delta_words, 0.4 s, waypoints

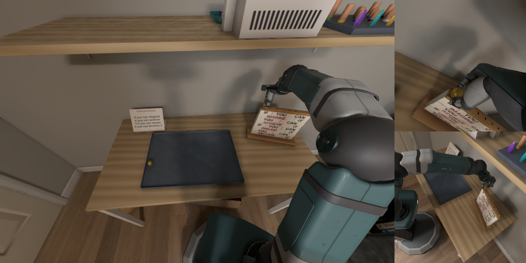R 365 428 570, 0 100 0, 27 0 96, 15, tips 15 26 125, 15 67 126, 6 45 72. Base. Head 26 49. Camera 1437, 0 75 66, 100 0 0

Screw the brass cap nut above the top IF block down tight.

R right 0 tipaway 0 close 7t484506500i516494500m500500499 B500500500
